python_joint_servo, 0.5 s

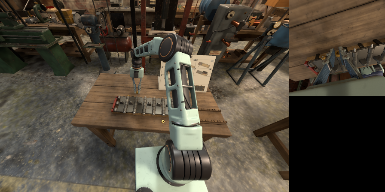R joints 4 53 30 74 -15 76 33, 532 147 67, -33 5 -94, -15 -99 0, 17. Torso joints 360. Base. Camera -3 129 641, 64 -5 -77, -8 -100 0
arm.servo_j([0.076, 0.920, 0.515, 1.288, -0.261, 1.328, 0.573])
arm.gripper.move(0.017)
torso.move(0.360)
base.move(0.000, 0.000, 0.000)

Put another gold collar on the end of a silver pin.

arm.servo_j([0.075, 0.955, 0.519, 1.248, -0.235, 1.404, 0.562])
arm.gripper.move(0.000)
